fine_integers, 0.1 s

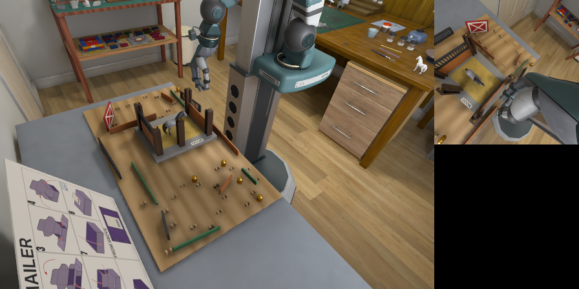R 14 -375 181, 58 -8 -81, -81 -9 -57, 13, tips 15 33 124, 24 61 125, 6 61 126. Base. Camera 649 -788 653, -56 43 -70, 56 82 6
1417,-37471,18073,-19598,18464,-7119,1350,1537,3266,12433,2385,6092,12549,604,6139,12562,0,0,0

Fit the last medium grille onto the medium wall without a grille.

1371,-37479,18079,-19589,18437,-7141,1356,1545,3274,12445,2304,6125,12543,601,6134,12565,-4911,0,0
